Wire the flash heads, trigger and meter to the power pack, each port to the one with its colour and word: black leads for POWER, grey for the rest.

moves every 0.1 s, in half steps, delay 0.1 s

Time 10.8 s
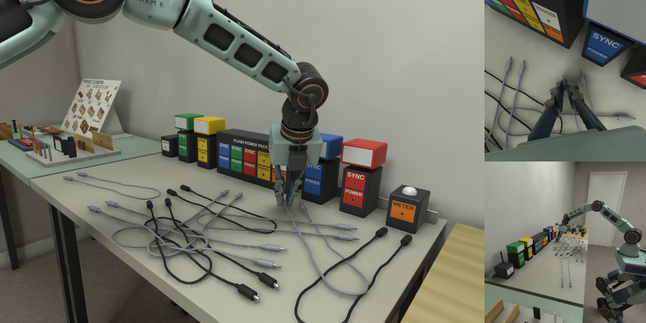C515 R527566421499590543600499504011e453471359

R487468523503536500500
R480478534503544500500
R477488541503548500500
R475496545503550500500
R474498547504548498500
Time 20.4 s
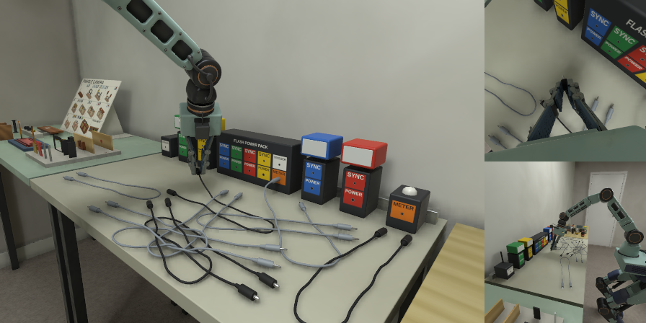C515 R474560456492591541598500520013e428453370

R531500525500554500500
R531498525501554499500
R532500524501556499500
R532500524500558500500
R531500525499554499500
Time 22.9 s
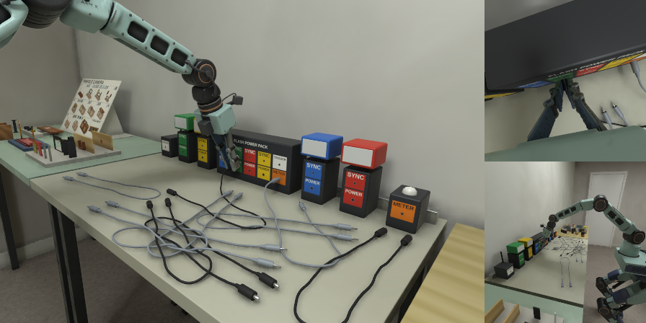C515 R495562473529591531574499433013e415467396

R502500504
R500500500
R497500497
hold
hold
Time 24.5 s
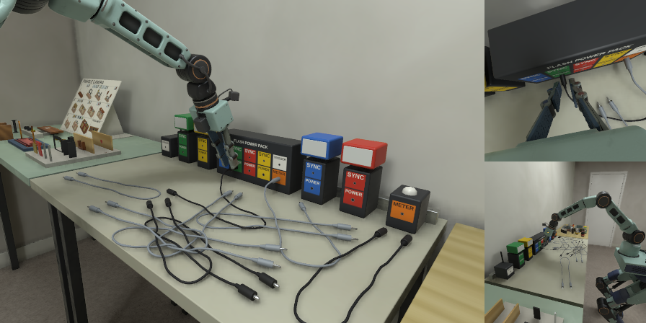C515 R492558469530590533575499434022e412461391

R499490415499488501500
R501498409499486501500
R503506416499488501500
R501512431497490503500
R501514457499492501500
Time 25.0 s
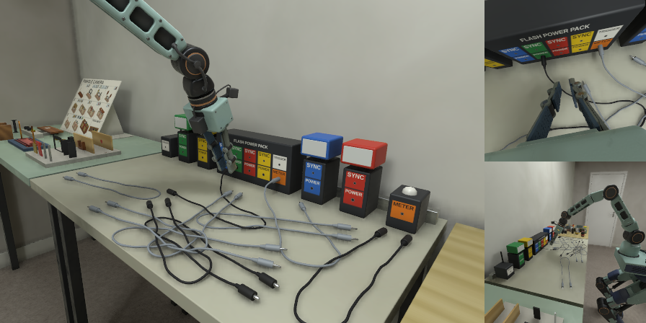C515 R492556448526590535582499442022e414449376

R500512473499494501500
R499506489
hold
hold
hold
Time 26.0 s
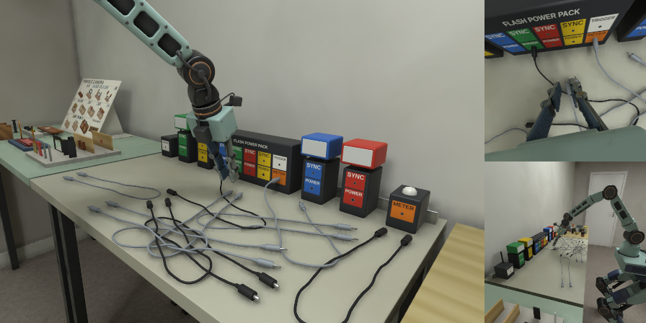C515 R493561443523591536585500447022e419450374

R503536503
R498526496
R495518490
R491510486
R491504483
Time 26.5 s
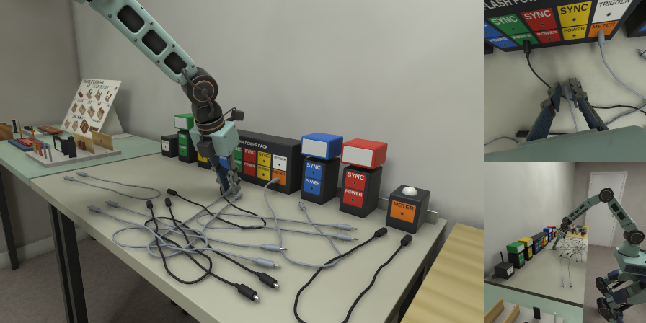C515 R494569444522591536586500448022e423453375

R492500485
R494502489
hold
hold
hold
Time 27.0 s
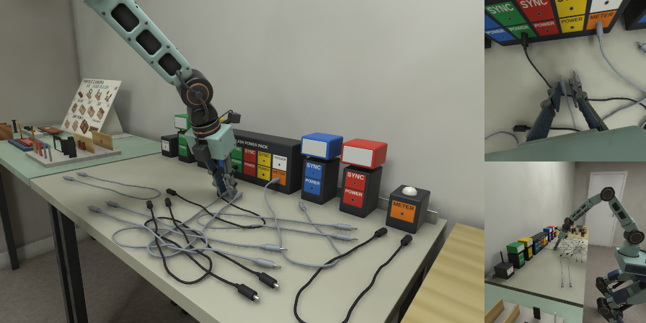C515 R492569441522591536585500448022e422452373

R500500500499500499478
hold
hold
hold
hold
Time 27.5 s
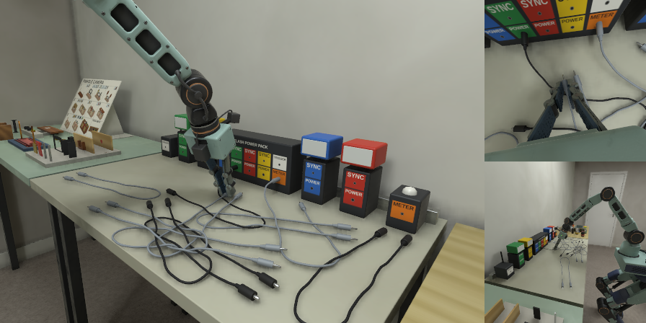C515 R492569441523591536585499448011e422452374

hold
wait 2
R500494500
R500484500
R499468504500502500500
R498456511500504500500
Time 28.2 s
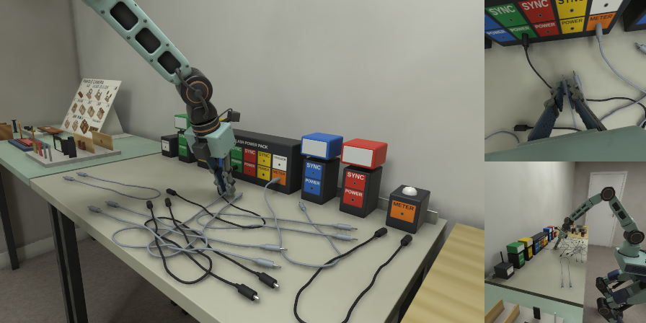C515 R492568441523591536585499448011e421451373

R496446526501508499500
R493444540501512499500
R490452559501514499500
R489464571501514499500
R490478577501512499500e474524549
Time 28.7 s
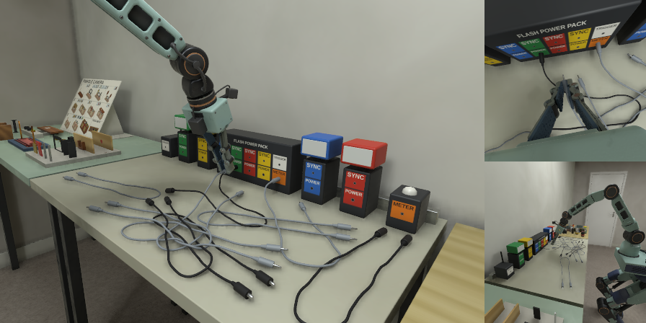C515 R491555449526590534581499441011e413449377

R492484574503512500500e478530551
R497494562503510500500
R502498548501506499500
R506502529
R506504514
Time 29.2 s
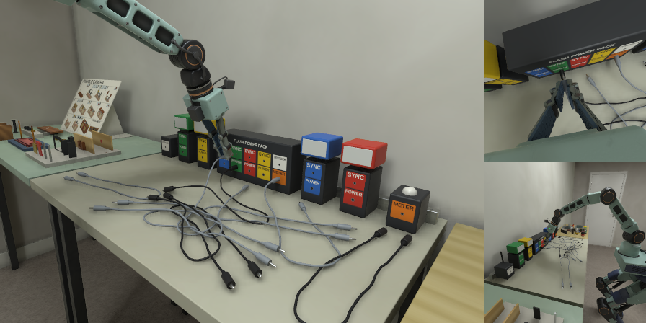C515 R490551467530590532575499434011e409457389

R504504504503500500500
hold
hold
hold
R500500500
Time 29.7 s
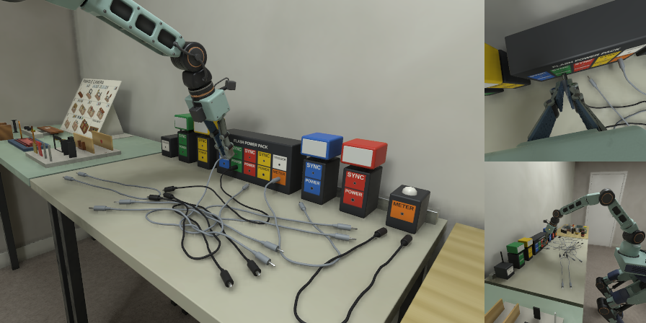C515 R491552469530589533575500433011e409458389

R504500504499500501500
R508500510
R511500512499500501500
R511500512
R511500512
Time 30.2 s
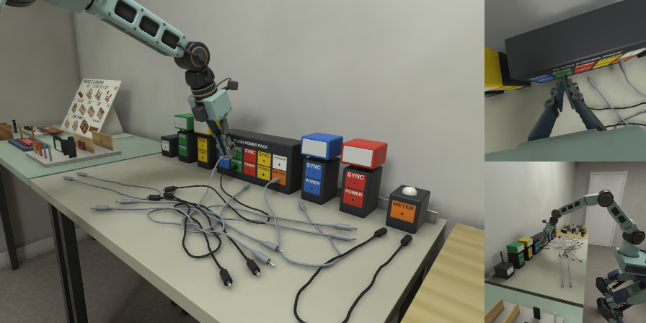C515 R492552471529590532575500433011e411460391

R511500512
R512500514
R513498515
R513498515
R516498518
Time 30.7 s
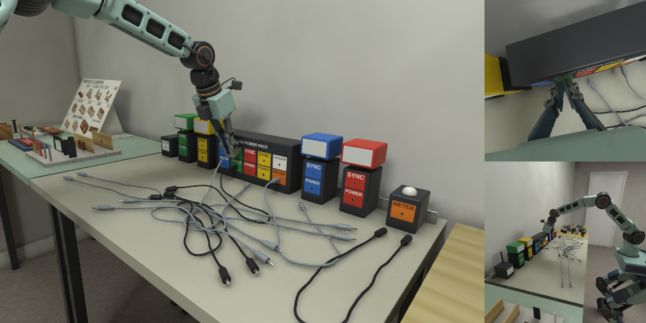C515 R494552473528591532575500433011e413463393

R515498516
hold
R507498507
R503500503
R500500500
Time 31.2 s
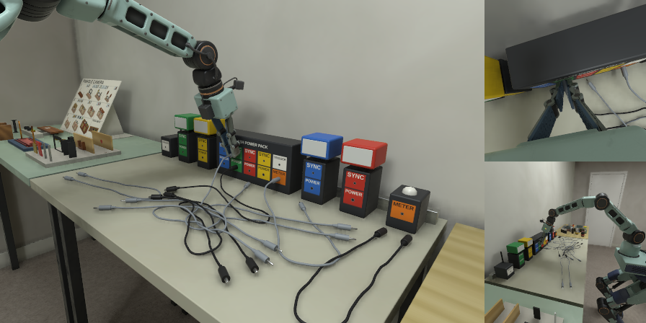C515 R495552474528591531575500434011e414464394

R497500497
hold
hold
R497500497499500499511
hold
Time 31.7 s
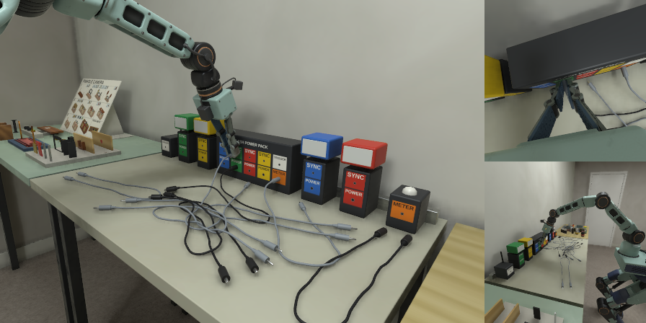C515 R495552474529590533575500433011e413463393

hold
hold
hold
R499494499
R495488493
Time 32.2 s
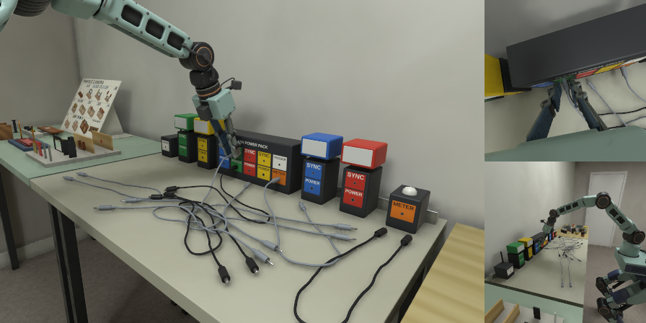C515 R494552473530590532575499433022e413463393

R489480488501494501500
R482476484501486501500
R476476479500474500500
R469482475499462501500
R466492472499450501500
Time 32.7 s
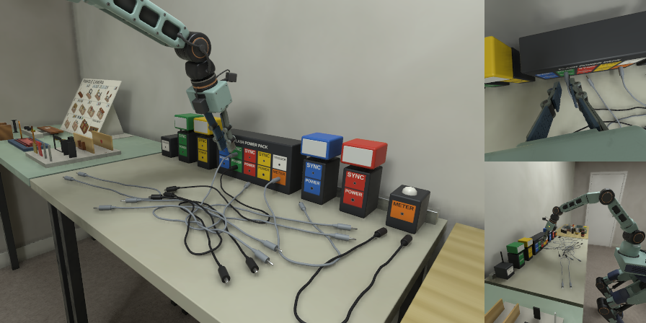C515 R490546469525590536583499445022e412457387

R463498472499442501500
R459502471500440500500
R459504471500438500500
R457504470499438501500
R459504471499438501500
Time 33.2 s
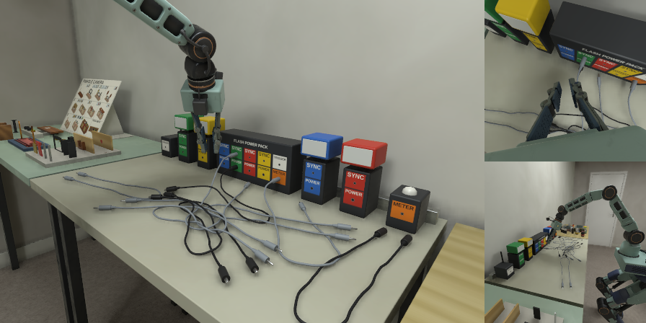C515 R479546462503590543600499496022e419450374

R459504471499438501500
R459504471499438501500
R459504471500438500500
R460506469500438500500e516510501
R463510472500440500500e516514506
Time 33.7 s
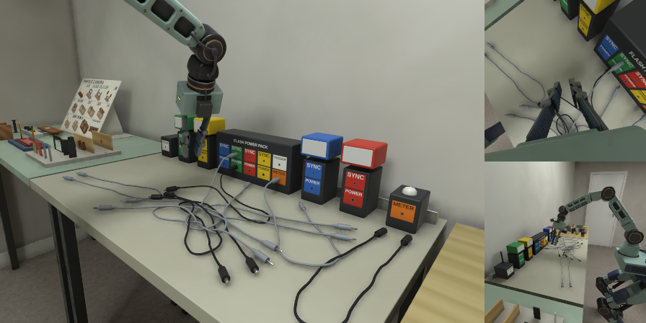C515 R468547454479590537586499551022e426451369

R465516476497440500500
R473524479499440499500
R477532484500440500500
R482536487500446500500
R490534491500454500500
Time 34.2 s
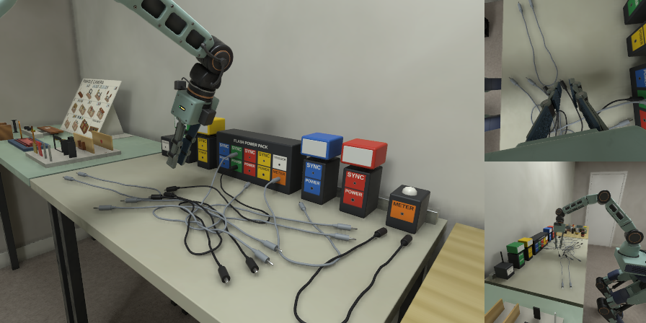C515 R460553448463591520546499589022e431457372

R493526493500466500500
R496516496500480500500
R496508499500490500500
hold
hold
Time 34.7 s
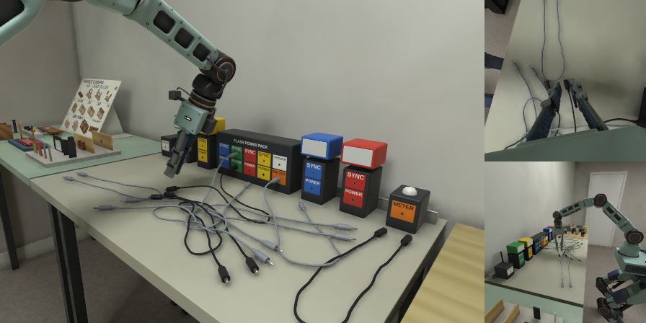C515 R458558447459591511524499597022e435462376

hold
R500504500498500496500
R499510501497498492500
R497518503496496483500
R496526502495496479500
R496528502495496479500
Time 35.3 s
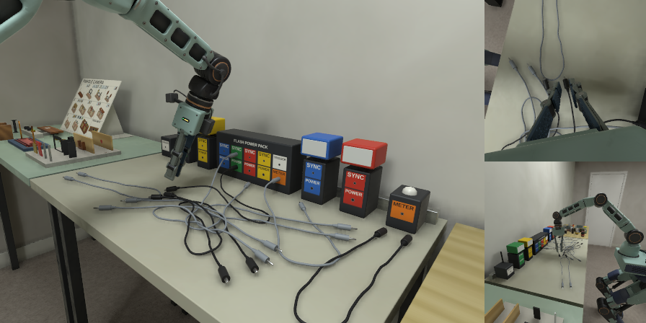C515 R458560447465593508523500597022e433461377

R497530500496496480500
R497528500498498487500
R500522500
R500518500499500499500
R500512500
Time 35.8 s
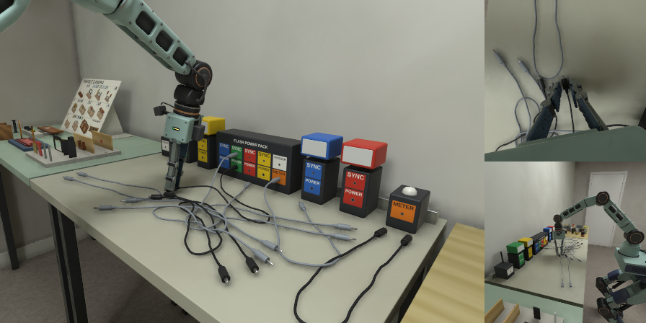C515 R457568447478597505520500598022e428460379

hold
hold
hold
R500500500500500500478
hold
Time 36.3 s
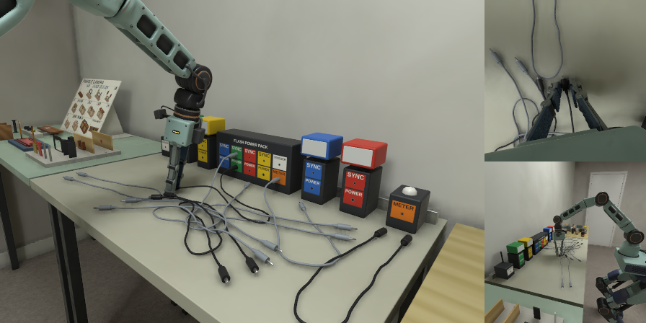C515 R457569447478598504520500598022e428460380

hold
hold
hold
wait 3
R500498500
R500492500
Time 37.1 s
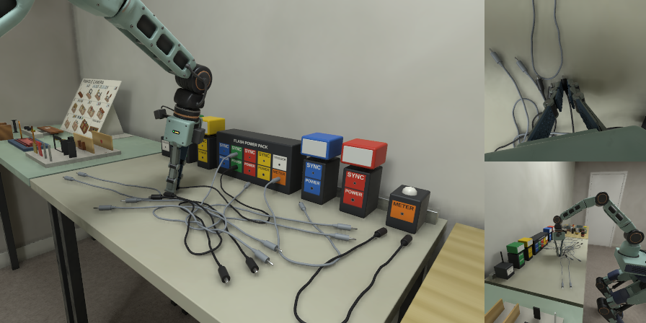C515 R457569447478598504520500598013e428460380

R499482501500504500500
R497466506501512501500
R498452511500524503500
R497442521500538506500
R495438533500550508500
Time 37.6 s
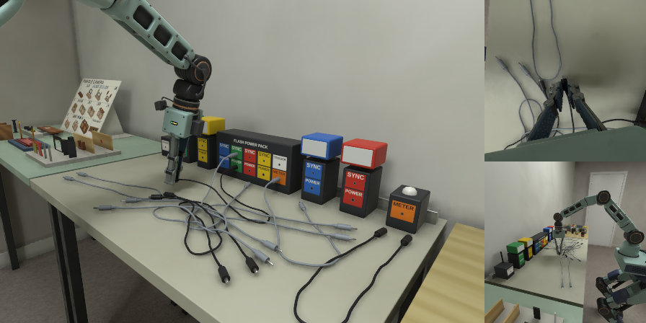C515 R457562448478597507529500596013e426458378

R490450547502558507500
R486466560503562508500
R482488570503564508500
R481500577505564507500
R481506580506564505500e467504527
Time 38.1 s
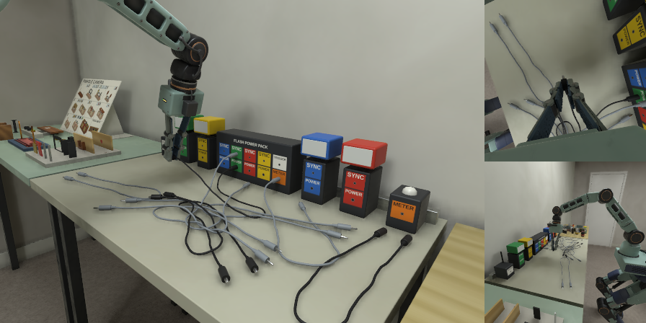C515 R454551462478595521574503567013e422456379

R480508579507566504500
R478508580509566505500
R478508580509566502500
R478508580509566502500
R477508579510564501500
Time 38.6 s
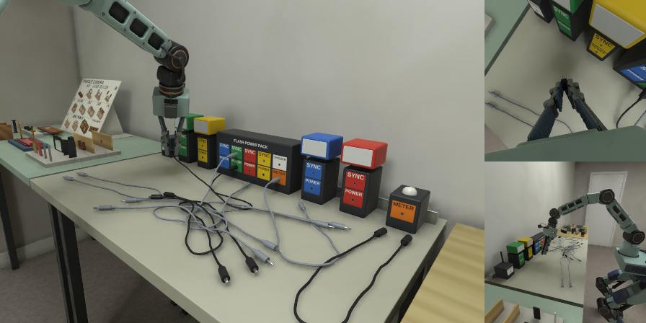C515 R449553484492593536599504512013e412458388

R477508579508566500500
R478510578510564498500
R479518570508562497500
R487526559508558497500
R494530546507546498500
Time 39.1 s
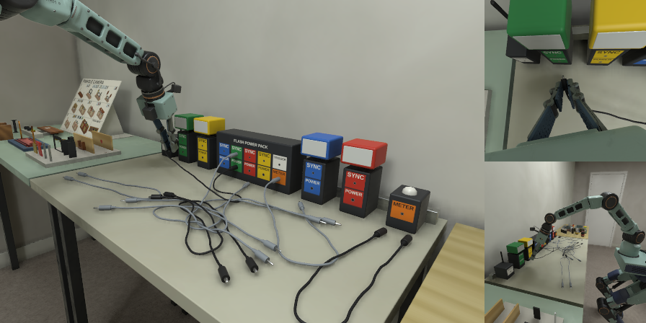C515 R443556504516590541589505455013e395466401

R499530534504530498500
R504522520504516498500
R505514510501508499500
R504506504
hold
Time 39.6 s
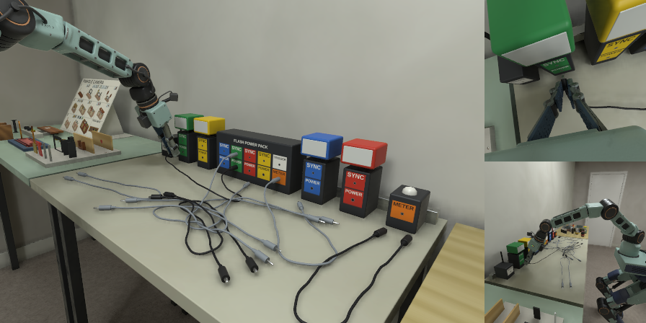C515 R443563512528588539575506434013e388476409

hold
hold
R504498504
R509496508503500500500
R509498511
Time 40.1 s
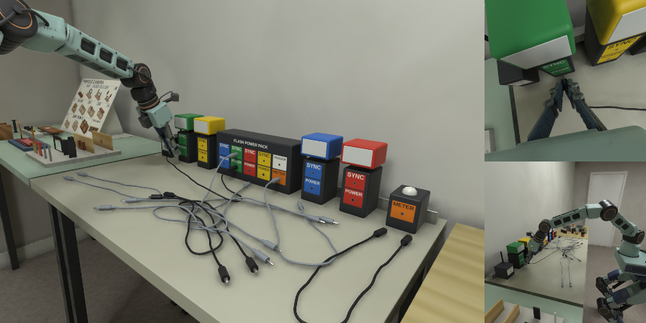C515 R444563513528588539574506433013e388477409

R508500510
R508502510
R510500509
R512498511
R513498512
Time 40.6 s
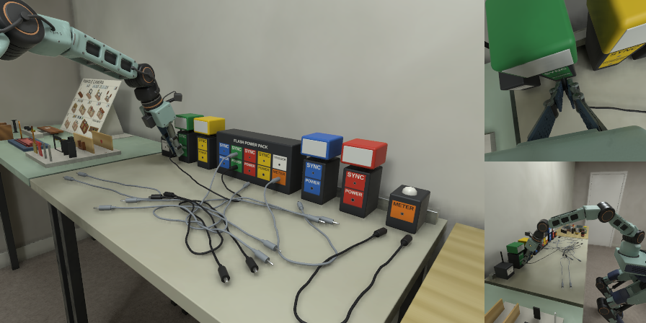C515 R446563515527588539574507434013e391480410

R516496515
R518496516
hold
hold
R509498508
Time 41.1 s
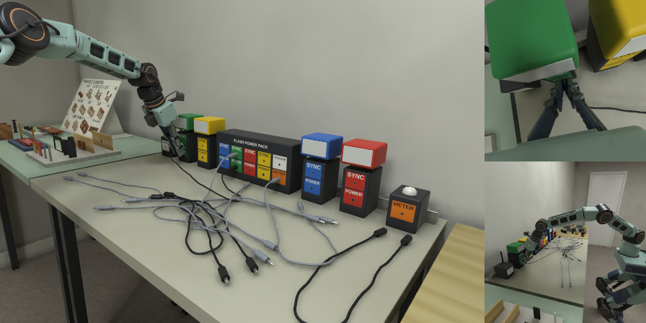C515 R447563516527588538574507433013e393482412

R504498504
R501500501
R499500499
hold
R500498497
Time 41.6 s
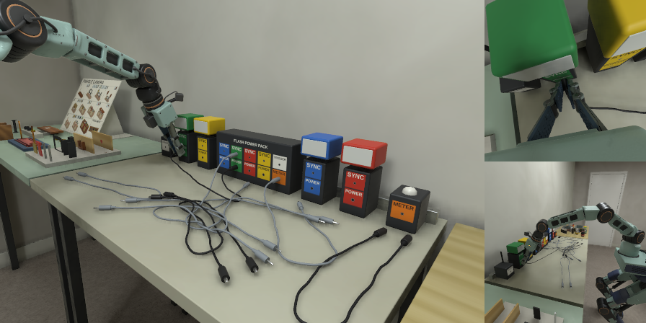C515 R447563516528587540574507433013e391481411

hold
hold
R499498499500500500510
R499498499500500500509
hold
hold
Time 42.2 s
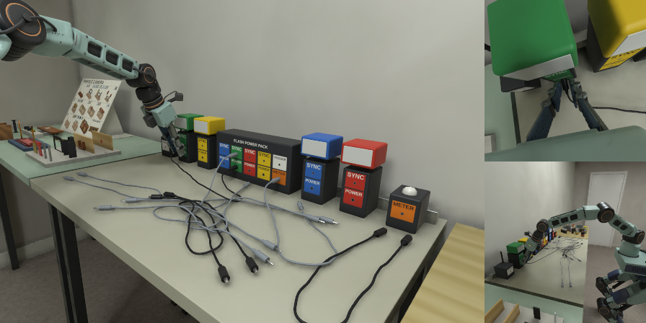C515 R446562516528587540575507434022e391480411

R499498499
R497494494
R495484487
R498474482500498500500
R507468471499496499500
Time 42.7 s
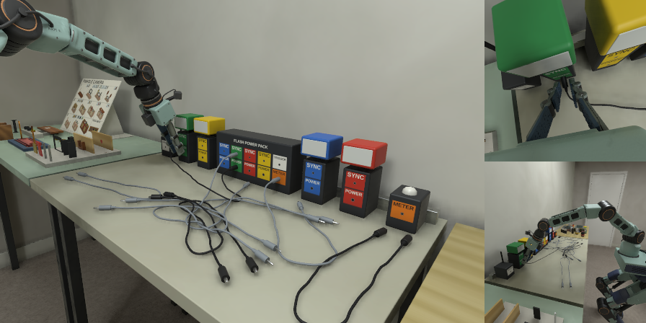C515 R446560514528587540575507434022e390478410

R525468461497494500500e506460476
R544472451497490500500e521458471
R561478442497488500500
R568484437497488500500
R573486437497486500500
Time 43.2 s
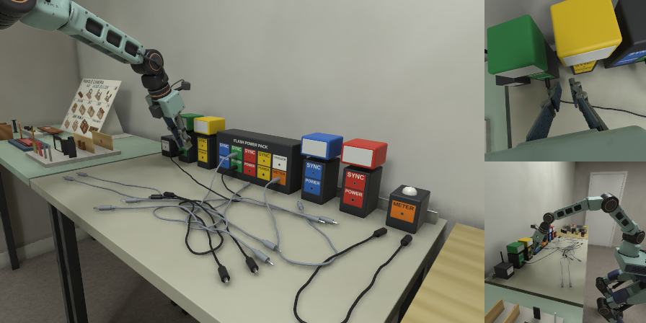C515 R456553502525588541580505440022e394467402

R573488437497486500500
R573488437496488499500
R573486434496488499500
R572488436497486500500
R575490435497486500500
